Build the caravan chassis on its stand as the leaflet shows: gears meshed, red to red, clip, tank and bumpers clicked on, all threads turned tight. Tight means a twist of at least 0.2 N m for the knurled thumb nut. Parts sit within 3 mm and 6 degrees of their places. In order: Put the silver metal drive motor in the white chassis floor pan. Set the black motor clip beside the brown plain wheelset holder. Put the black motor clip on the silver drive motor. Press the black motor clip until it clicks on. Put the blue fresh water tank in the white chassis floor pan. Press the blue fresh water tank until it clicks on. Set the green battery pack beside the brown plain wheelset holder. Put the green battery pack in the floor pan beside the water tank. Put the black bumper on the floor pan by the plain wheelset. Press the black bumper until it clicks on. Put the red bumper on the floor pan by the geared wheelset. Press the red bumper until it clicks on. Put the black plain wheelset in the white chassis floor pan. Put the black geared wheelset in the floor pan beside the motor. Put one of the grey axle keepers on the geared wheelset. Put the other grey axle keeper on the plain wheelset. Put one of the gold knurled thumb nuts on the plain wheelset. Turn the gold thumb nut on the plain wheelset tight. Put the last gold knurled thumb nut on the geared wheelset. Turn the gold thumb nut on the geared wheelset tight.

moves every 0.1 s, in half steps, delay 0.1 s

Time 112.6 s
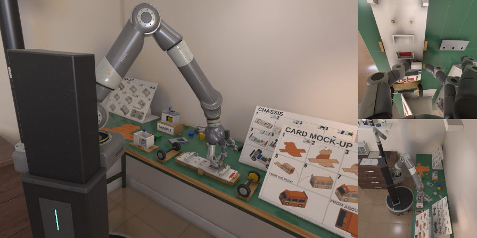C519 R553619467523597497560489579038t500468676i530610668m500530678r470610668e469481463

R504504505487500511500
R503502503488500509500
R503502501491500505500
R501502504494500502500
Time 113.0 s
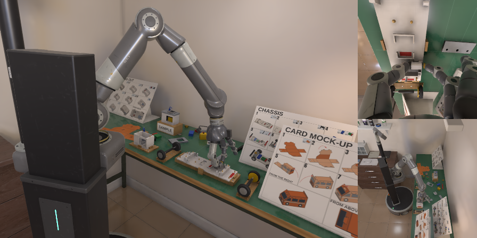C519 R554620468517598489560499580038t500468676i530610668m500530678r470610668e471484468

hold
R500502500
hold
hold
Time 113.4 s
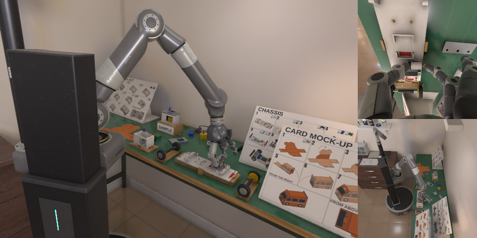C519 R554620468516598488560500580038t500468676i530610668m500530678r470610668e471484469

Rt500501500m500497500
Rt500501500m500500501
Rt500498500m500502500
Rt500497500m500503500
Rt500496500m500504499
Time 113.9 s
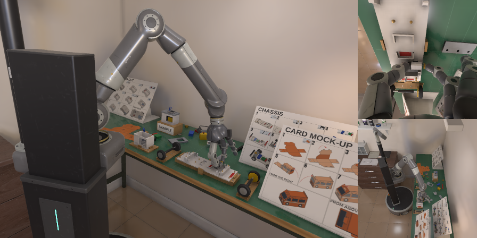C519 R554620468516598488560500580041t500467676i530610668m500531678r470610668e471484469

hold
Ri500507495r500507495
Ri500511492m500501500r500511492
R500494500t500499500i500511491r500511491
